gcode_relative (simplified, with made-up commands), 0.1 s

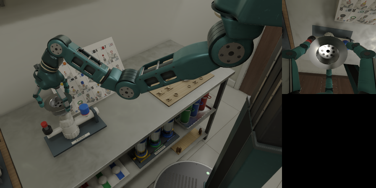R 655 80 232, 0 0 -100, -84 -54 0, 110, tips 0 -66 154, 53 31 154, -54 31 154. Base. Camera 171 529 783, 21 -70 -68, -96 -27 -2

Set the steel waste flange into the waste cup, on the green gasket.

G91 G1 X0.0 Y0.0 Z0.0 A0.0 B0.0 C0.0 S147.8
M100 (thumb) 0.0 -3.4 -0.6
M100 (index) 2.5 1.8 -0.6
M100 (middle) -4.7 2.9 -1.1
